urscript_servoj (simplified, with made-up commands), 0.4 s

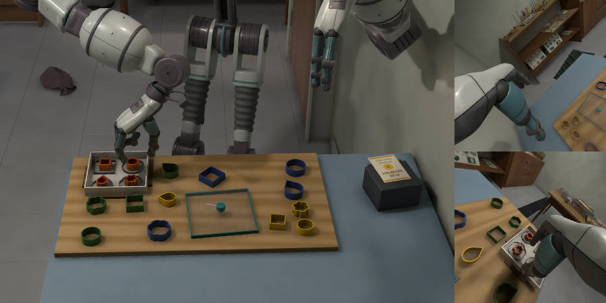R joints 94 24 -109 105 -128 98 -39, 626 -51 882, -1 1 -100, 59 -81 -1, 34, tips 21 20 154, 21 96 155, 9 54 93. L joints 66 48 -12 101 51 -103 17, 714 442 1279, 0 0 -100, -100 0 0, 119, tips 21 13 152, 30 -130 154, 6 -130 154. Torso joints 540. Base. Camera 2160 613 2077, -79 -21 -58, -27 96 1
right: servoj([1.6370, 0.4251, -1.9103, 1.8276, -2.2422, 1.7154, -0.6851])
right: rq_move(182)
right: set_thumb([0.021, 0.020, 0.154])
right: set_index([0.021, 0.096, 0.155])
right: set_middle([0.009, 0.054, 0.093])
left: servoj([1.1495, 0.8373, -0.2135, 1.7660, 0.8893, -1.8046, 0.2955])
left: rq_move(0)
left: set_thumb([0.021, 0.013, 0.152])
left: set_index([0.030, -0.130, 0.154])
left: set_middle([0.006, -0.130, 0.154])
set_torso([0.540])
set_base([0.000, 0.000, 0.0000])

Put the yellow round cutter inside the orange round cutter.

right: servoj([1.6575, 0.2877, -1.9343, 1.7565, -2.3137, 1.5862, -0.8863])
right: rq_move(181)
right: set_index([0.021, 0.095, 0.155])
right: set_middle([0.009, 0.054, 0.092])
left: servoj([1.1483, 0.8375, -0.2123, 1.7659, 0.8902, -1.8036, 0.2953])
set_base([0.000, 0.000, -0.0002])
